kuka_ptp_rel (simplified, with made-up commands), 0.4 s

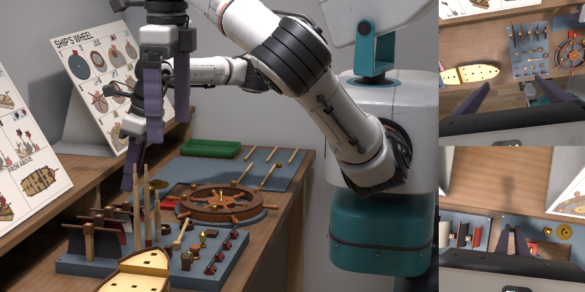R joints 99 8 -87 69 -96 90 -119, 580 -14 69, 25 0 -97, -1 -100 0, 14. L joints 155 46 -122 90 132 -110 39, 380 290 289, 0 0 -100, 0 -100 0, 128. Torso joints 214. Base. Camera 1 1392 584, 25 -93 -27, -97 -26 -1

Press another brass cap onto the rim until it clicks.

R: PTP_REL {A1 1.65, A2 9.06, A3 2.22, A4 27.72, A5 3.00, A6 4.26, A7 18.56}
R: GRIP(0.0)
